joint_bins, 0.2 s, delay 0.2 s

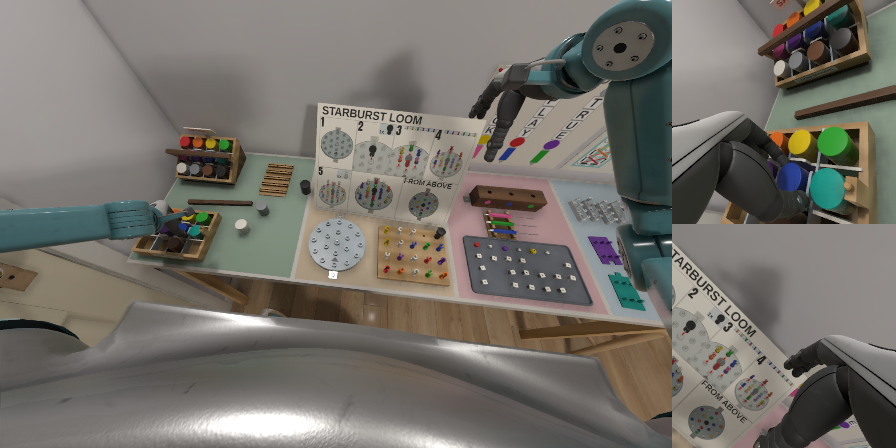R joints 60 37 -31 119 43 -110 44, 495 -222 331, 0 0 -100, 100 0 0, 96, tips 15 -12 123, 21 106 124, 4 106 125. L joints 73 82 -114 114 20 -58 113, 368 479 50, 0 0 -100, -71 -71 0, 20, tips 15 -23 124, 15 -72 126, 6 -45 64. Torso joints 366. Base. Camera 115 8 605, 49 6 -87, 11 -99 0

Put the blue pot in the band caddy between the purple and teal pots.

128 128 128 128 128 128 128 255 128 128 128 128 128 128 128 128 128 128 128 128 128 128 128 128 77 128 128 128 128 128 128 128 128 131 128 128 128 128
